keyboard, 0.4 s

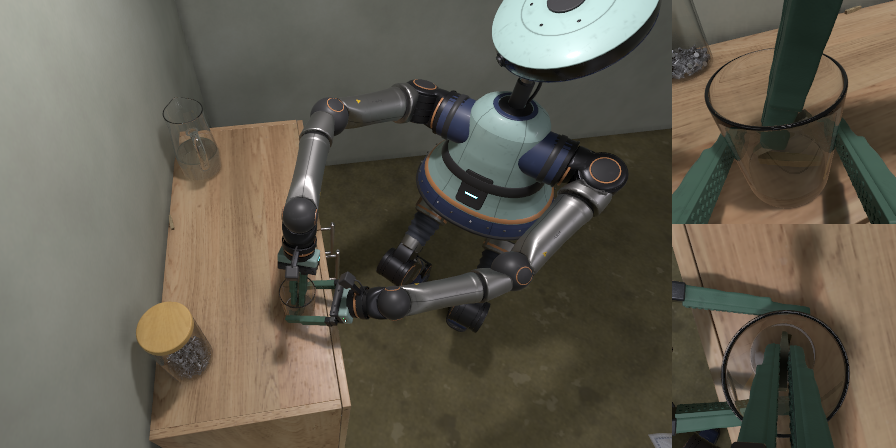R -75 858 425, -6 95 -30, -98 0 20, 7. L -80 882 429, -91 37 19, 20 0 98, 74. Camera 917, 1 80 59, 100 -1 0

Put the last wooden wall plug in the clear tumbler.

R> z13 L> x7
